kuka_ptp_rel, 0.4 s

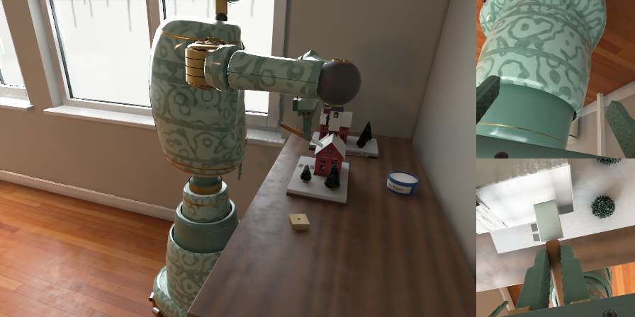R joints 95 27 -92 127 -132 110 78, 348 -72 992, 7 -2 -100, -25 -97 0, 13. L joints -42 18 14 93 -136 78 -149, 45 292 626, -1 -58 -82, 100 0 -1, 110. Torso joints 339. Base. Camera 203 -1008 1323, -7 91 -41, 100 9 1

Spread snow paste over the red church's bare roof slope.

R: PTP_REL {A1 -0.27, A2 2.58, A3 -0.15, A4 2.32, A5 -0.31, A6 -0.28, A7 0.23}
R: GRIP(0.3)
L: PTP_REL {A1 0.02, A2 0.01, A3 0.00, A4 -0.05, A5 0.03, A6 0.01, A7 -0.04}
